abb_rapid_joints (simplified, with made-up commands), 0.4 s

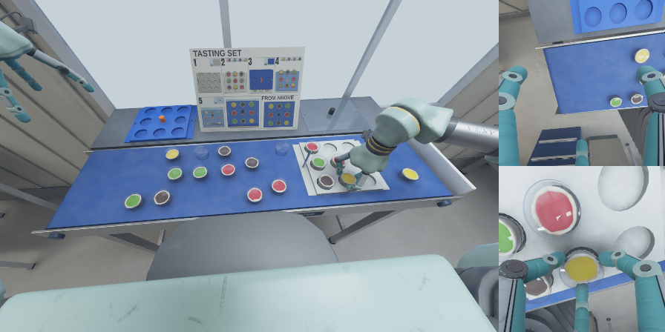R joints 91 75 -99 128 -126 101 -17, 358 -359 34, 0 0 -100, -78 -63 0, 48, tips 0 -32 146, 28 16 146, -27 16 145. L joints 125 52 -112 68 -120 130 -101, 520 458 271, 0 0 -100, 39 -92 0, 142, tips 0 82 147, 71 -41 147, -71 -41 147. Torso joints 360. Base. Camera 98 -6 505, 58 -5 -81, -8 -100 0
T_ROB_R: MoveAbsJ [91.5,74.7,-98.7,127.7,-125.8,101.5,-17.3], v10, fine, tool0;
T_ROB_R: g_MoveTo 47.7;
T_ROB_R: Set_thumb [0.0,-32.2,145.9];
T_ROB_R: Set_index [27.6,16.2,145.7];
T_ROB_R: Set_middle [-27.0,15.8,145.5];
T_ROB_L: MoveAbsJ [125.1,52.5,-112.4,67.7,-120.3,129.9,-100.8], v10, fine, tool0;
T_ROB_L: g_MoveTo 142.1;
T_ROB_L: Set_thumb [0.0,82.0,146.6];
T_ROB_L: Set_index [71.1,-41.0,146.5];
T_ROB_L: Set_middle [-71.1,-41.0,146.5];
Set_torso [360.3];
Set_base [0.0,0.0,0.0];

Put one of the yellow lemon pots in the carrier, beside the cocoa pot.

T_ROB_R: MoveAbsJ [92.2,74.8,-98.3,127.8,-125.5,102.4,-17.8], v10, fine, tool0;
T_ROB_R: g_MoveTo 54.8;
T_ROB_R: Set_thumb [0.0,-36.2,146.3];
T_ROB_R: Set_index [31.5,18.9,146.1];
T_ROB_R: Set_middle [-31.0,18.4,146.0];
Set_base [0.0,-0.2,0.0];
